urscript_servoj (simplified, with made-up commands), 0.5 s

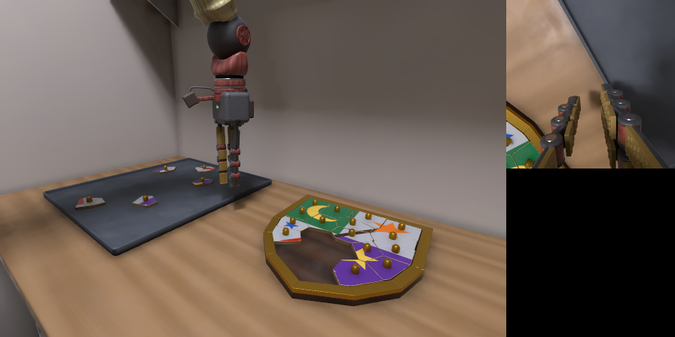R joints 19 31 35 79 -1 35 24, 609 -205 80, -1 -1 -100, 68 74 -1, 24. Torso joints 339. Base. Camera 127 -460 265, 88 37 -29, 39 -92 1
servoj([0.3379, 0.5397, 0.6166, 1.3703, -0.0132, 0.6126, 0.4167])
rq_move(209)
set_torso([0.339])
set_base([0.000, 0.000, 0.0000])

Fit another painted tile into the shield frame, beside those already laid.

servoj([0.1139, 0.6127, 0.5741, 1.2820, 0.0031, 0.6688, 0.6984])
set_base([0.000, 0.000, 0.0003])
